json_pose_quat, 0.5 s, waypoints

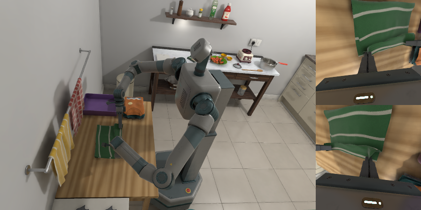R 507 -131 37, -1 43 -90, -13 -89 -43, 2. L 534 108 35, -11 -42 -90, -7 -90 43, 2. Base. Camera 639 980 1238, -26 -72 -65, -96 23 13
{"right": {"position": [0.507, -0.131, 0.037], "rotation": [0.221, -0.973, 0.062, 0.022], "gripper": 0.002}, "left": {"position": [0.534, 0.108, 0.035], "rotation": [0.217, 0.974, -0.048, -0.048], "gripper": 0.002}, "base": [0.000, 0.000, 0.000]}

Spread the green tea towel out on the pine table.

{"right": {"position": [0.506, -0.132, 0.035], "rotation": [0.217, -0.974, 0.063, 0.020]}, "left": {"position": [0.534, 0.110, 0.035], "rotation": [0.214, 0.975, -0.046, -0.047]}}
